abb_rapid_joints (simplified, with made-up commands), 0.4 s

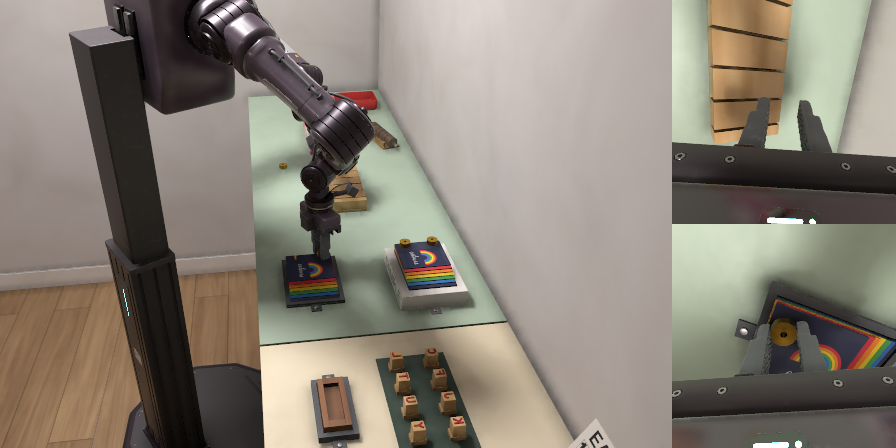R joints 22 65 -75 114 -50 -41 123, 245 -249 43, 0 0 -100, -5 -100 0, 25. L joints 73 14 -113 90 -46 -45 41, 496 -14 125, 52 -7 -85, 76 -41 50, 28. Torso joints 946. Base. Camera -513 -1357 913, 51 70 -51, 80 -59 -2
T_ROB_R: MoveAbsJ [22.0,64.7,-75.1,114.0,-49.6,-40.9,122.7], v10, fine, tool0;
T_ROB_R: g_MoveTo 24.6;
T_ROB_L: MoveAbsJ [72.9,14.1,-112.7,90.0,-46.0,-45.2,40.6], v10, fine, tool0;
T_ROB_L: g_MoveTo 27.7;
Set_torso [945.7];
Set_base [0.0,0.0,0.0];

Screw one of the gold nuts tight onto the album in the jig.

T_ROB_R: MoveAbsJ [17.3,63.8,-69.0,113.6,-51.6,-41.7,170.2], v80, fine, tool0;
T_ROB_R: g_MoveTo 0.0;
T_ROB_L: MoveAbsJ [73.0,14.1,-112.6,90.1,-46.2,-45.2,40.7], v10, fine, tool0;
Set_torso [944.5];
Set_base [-0.1,0.1,0.0];
